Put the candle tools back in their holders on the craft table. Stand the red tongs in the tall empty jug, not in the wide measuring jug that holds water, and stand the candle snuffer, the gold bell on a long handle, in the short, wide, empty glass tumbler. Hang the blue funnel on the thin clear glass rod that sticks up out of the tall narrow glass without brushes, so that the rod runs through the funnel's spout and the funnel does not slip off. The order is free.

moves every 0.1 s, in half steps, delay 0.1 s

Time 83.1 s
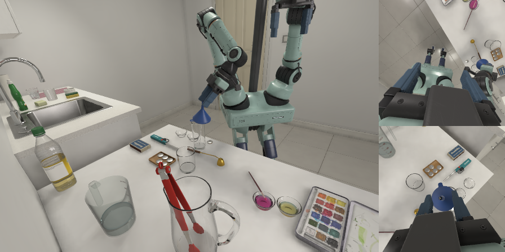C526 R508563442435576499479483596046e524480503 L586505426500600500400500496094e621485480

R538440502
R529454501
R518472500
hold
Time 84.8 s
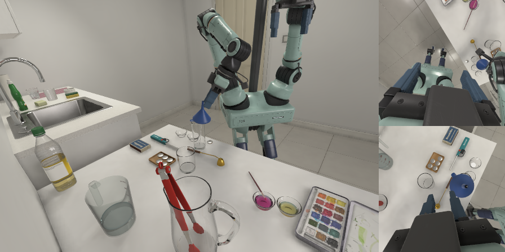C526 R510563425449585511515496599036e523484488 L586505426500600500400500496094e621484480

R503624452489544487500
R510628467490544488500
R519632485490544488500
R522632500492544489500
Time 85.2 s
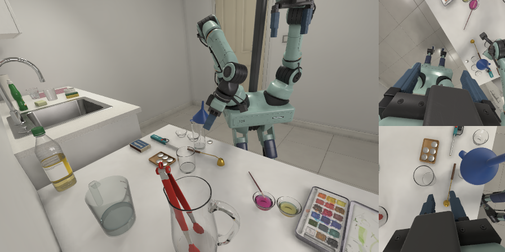C526 R510583417459589517539500592036e522491471 L586505426500600500400500496094e621484480

R523630512493544492500
R520626522495542493500
R512610524497536494500
R504590522497528494500
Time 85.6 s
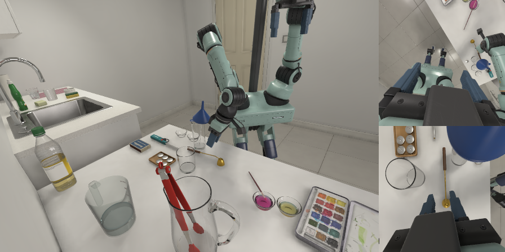C526 R514604419468592523560501580036e521500460 L586505426500600500400500496094e621484480

R499558515498518495500
R498530508499510497500
hold
hold
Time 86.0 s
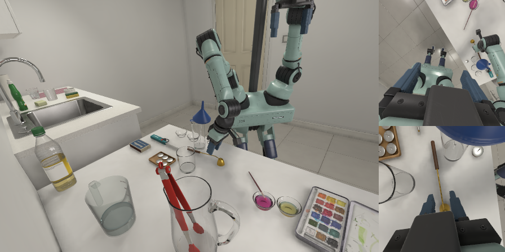C526 R514614421473593526568500573036e519505456 L586505426500600500400500496094e621485480

hold
R496522503
R492542507
R487556511
R487554511
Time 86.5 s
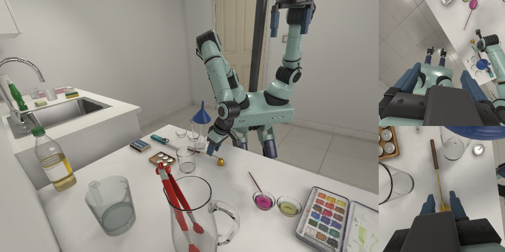C526 R514617421473593526569500573036e519506455 L586505426500600500400500496094e621484480

R491538509
hold
hold
R500500500500500500483
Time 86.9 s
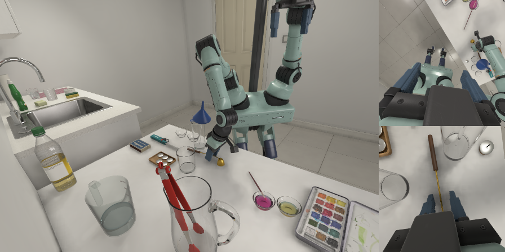C526 R512624423473593526569500573036e518510452 L586505426500600500400500496094e621485480

hold
hold
hold
R500500500500500500481
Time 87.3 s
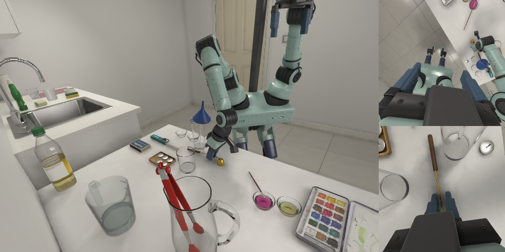C526 R512624423473593526569500573019e518510452 L586505426500600500400500496094e621485480

hold
hold
hold
R505480491
R511460479
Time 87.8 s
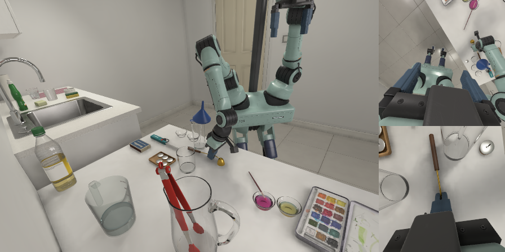C526 R512624423473593526569500573003e518510452 L586505426500600500400500496094e621485480

R525444452
R541442431
R561452414
R576462407
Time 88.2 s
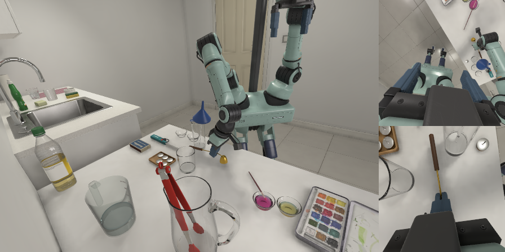C526 R515617417473593526569500573003e520508452 L586505427500600500400500496094e621485480

R590474409
R603484416
R612492428e570540453
R620498439
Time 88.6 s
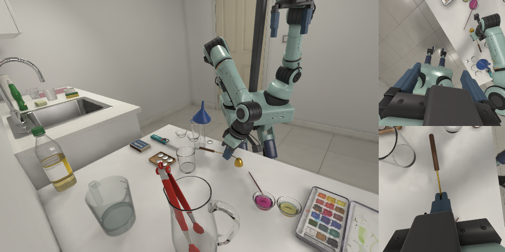C526 R528611402473593526569500573003e527513445 L586505426500600500400500496094e621484480

R626504453
R630510467
R631520483
R629528495
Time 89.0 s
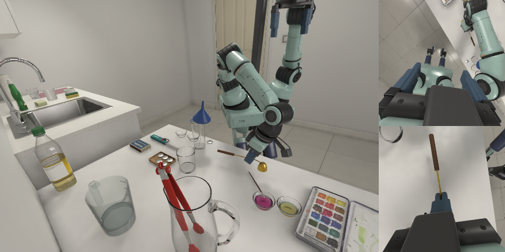C526 R549612394473593526569500573003e539520438 L586505426500600500400500496094e621485480

R613540507
R596548512
R565552514
R538548509
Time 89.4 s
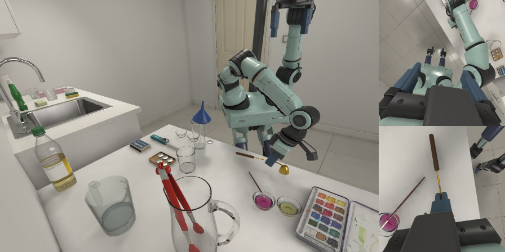C526 R568617394472592526569500573003e550527435 L586505426500600500400500496094e621485480

R518532505
hold
hold
R500502500
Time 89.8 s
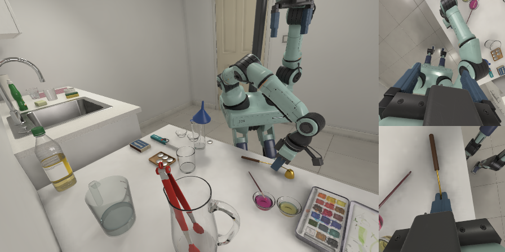C526 R573623395473593526569500573003e553531433 L586505426500600500400500496094e621485480

hold
hold
R500500500500500500533
hold
hold
